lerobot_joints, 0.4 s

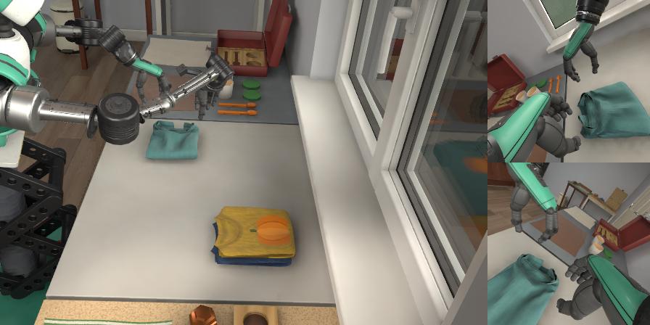R joints 94 19 -74 59 109 -77 -47, 597 -9 113, -15 1 -99, 9 100 0, 44, tips 15 18 124, 21 76 125, 4 77 126, -12 77 122, -28 79 109. L joints 75 46 -63 133 43 -96 83, 464 74 123, 3 -15 -99, -99 -11 -1, 44, tips 15 -17 124, 21 -76 125, 4 -77 125, -13 -77 122, -27 -79 110. Torso joints 176. Base. Camera 364 -1305 870, 23 78 -58, 97 -24 6
{"right_j1.pos": 93.6, "right_j2.pos": 19.5, "right_j3.pos": -74.2, "right_j4.pos": 58.5, "right_j5.pos": 109.1, "right_j6.pos": -77.1, "right_j7.pos": -46.6, "right_grip.pos": 46, "right_thumb_x.pos": 15.0, "right_thumb_y.pos": 17.5, "right_thumb_z.pos": 124.4, "right_index_x.pos": 21.2, "right_index_y.pos": 76.4, "right_index_z.pos": 125.2, "right_middle_x.pos": 4.1, "right_middle_y.pos": 76.6, "right_middle_z.pos": 125.7, "right_ring_x.pos": -12.5, "right_ring_y.pos": 77.1, "right_ring_z.pos": 121.7, "right_little_x.pos": -27.9, "right_little_y.pos": 78.9, "right_little_z.pos": 109.3, "left_j1.pos": 75.1, "left_j2.pos": 45.6, "left_j3.pos": -62.9, "left_j4.pos": 132.7, "left_j5.pos": 43.0, "left_j6.pos": -95.8, "left_j7.pos": 82.7, "left_grip.pos": 46, "left_thumb_x.pos": 15.1, "left_thumb_y.pos": -17.5, "left_thumb_z.pos": 124.2, "left_index_x.pos": 21.1, "left_index_y.pos": -76.1, "left_index_z.pos": 125.2, "left_middle_x.pos": 3.7, "left_middle_y.pos": -76.7, "left_middle_z.pos": 125.1, "left_ring_x.pos": -12.8, "left_ring_y.pos": -77.1, "left_ring_z.pos": 121.9, "left_little_x.pos": -27.3, "left_little_y.pos": -78.6, "left_little_z.pos": 109.5, "t1.pos": 176.5, "forward.pos": 0.0, "left.pos": 0.0, "turn_left.pos": 0.0}

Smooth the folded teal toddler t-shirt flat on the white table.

{"right_j1.pos": 93.1, "right_j2.pos": 17.0, "right_j3.pos": -74.2, "right_j4.pos": 55.2, "right_j5.pos": 109.7, "right_j6.pos": -78.6, "right_j7.pos": -47.8, "right_grip.pos": 47, "right_thumb_x.pos": 15.1, "right_thumb_y.pos": 17.3, "right_thumb_z.pos": 124.4, "right_index_x.pos": 21.1, "right_index_y.pos": 75.9, "right_index_z.pos": 125.2, "right_middle_x.pos": 4.1, "right_middle_y.pos": 76.9, "right_middle_z.pos": 125.7, "right_ring_x.pos": -12.4, "right_ring_y.pos": 77.5, "right_ring_z.pos": 121.7, "right_little_x.pos": -27.9, "right_little_y.pos": 79.0, "right_little_z.pos": 109.3, "left_j1.pos": 74.2, "left_j2.pos": 37.0, "left_j3.pos": -65.7, "left_j4.pos": 130.1, "left_j5.pos": 35.4, "left_j6.pos": -109.0, "left_j7.pos": 100.4, "left_grip.pos": 47, "left_thumb_x.pos": 15.2, "left_thumb_y.pos": -17.3, "left_thumb_z.pos": 124.2, "left_index_x.pos": 21.1, "left_index_y.pos": -76.2, "left_index_z.pos": 125.2, "left_middle_x.pos": 3.7, "left_middle_y.pos": -77.0, "left_middle_z.pos": 125.1, "left_ring_x.pos": -12.8, "left_ring_y.pos": -77.5, "left_ring_z.pos": 121.9, "left_little_x.pos": -27.3, "left_little_y.pos": -79.6, "left_little_z.pos": 109.5, "t1.pos": 176.4, "forward.pos": 0.0, "left.pos": 0.0, "turn_left.pos": 0.0}
